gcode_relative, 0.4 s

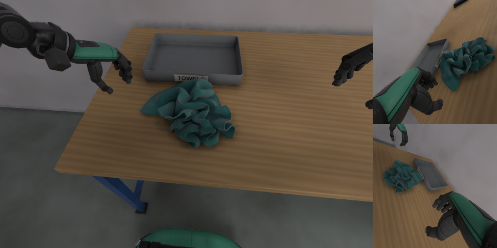R 428 -296 203, 7 4 -100, 81 57 8, 51, tips 14 14 125, 21 80 126, 4 81 125, -13 81 122, -28 83 109. L 493 225 129, 5 -4 -100, -77 64 -7, 38, tips 15 -21 124, 21 -74 126, 4 -75 126, -13 -76 122, -28 -78 109. Base. Head 5 45. Camera 150 7 448, 58 6 -81, 9 -100 -1

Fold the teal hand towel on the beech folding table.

T1 G91 G1 X0.0 Y0.0 Z0.0 A0.0 B0.0 C0.0 S51.7
T2 G91 G1 X16.0 Y-30.6 Z-46.0 A0.3 B0.5 C-6.5 S33.1
T2 M100 (thumb) 0.0 -4.1 -0.1
T2 M100 (index) 0.0 1.7 0.6
T2 M100 (middle) 0.0 1.2 -0.3
T2 M100 (ring) 0.0 1.9 0.0
T2 M100 (little) -0.1 2.0 0.0
